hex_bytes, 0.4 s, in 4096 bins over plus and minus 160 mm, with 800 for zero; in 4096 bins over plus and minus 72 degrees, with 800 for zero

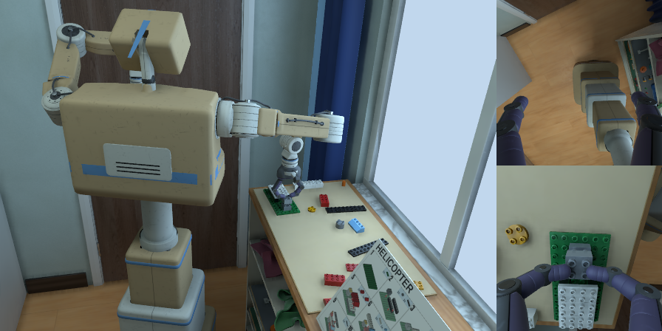R 175 926 1500, 0 100 0, -97 0 -25, 17, tips 0 -18 130, 0 16 131. L -392 675 1630, 0 100 0, 99 0 -13, 126, tips 0 75 146, 0 -74 147. Base. Camera 1857, 1 46 89, 100 -3 0

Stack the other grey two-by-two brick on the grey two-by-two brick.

7FE7FC80E7FD8037FBFBC800800800800800800800800800800800800000800800800800800800800800800
